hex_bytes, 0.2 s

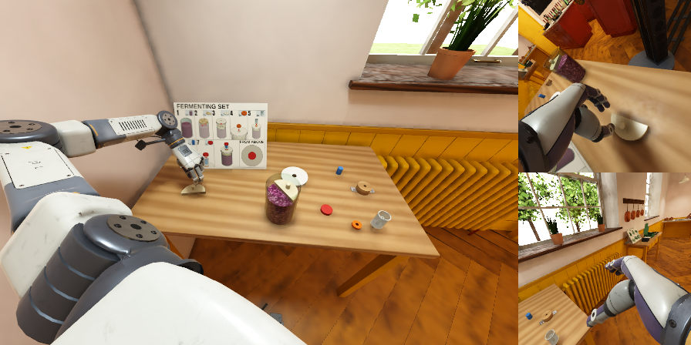R 528 195 37, -2 62 79, 92 -30 25, 96, tips 15 -12 123, 21 106 124, 4 106 125, -13 107 122, -28 104 102. L -260 492 475, 0 100 0, -79 0 61, 32, tips 15 -23 124, 24 -71 125, 6 -70 125, -10 -40 66, -21 -39 59. Base. Head 36 44. Camera 577, 0 70 72, 100 0 0

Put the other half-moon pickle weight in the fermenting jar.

80080080080080080000080080080080080080080080080080080080080080080083C8868A08027ED7BDAB0800800800800800800800800800800800800800800800800800800800800
